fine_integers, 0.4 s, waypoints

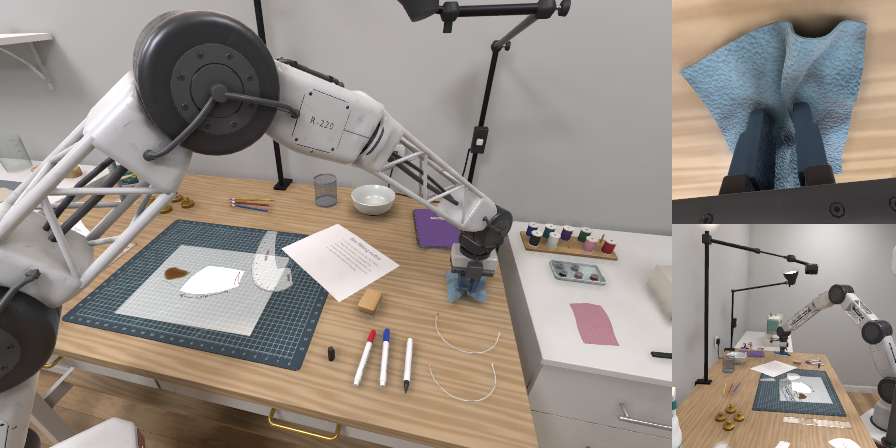R 978 -35 13, 0 0 -100, 74 -68 0, 18. Camera 384 -425 624, 41 73 -55, 86 -51 -3
97840,-3488,1335,28758,12644,32,1785

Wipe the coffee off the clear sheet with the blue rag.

97769,-3486,1039,28754,12652,7,418
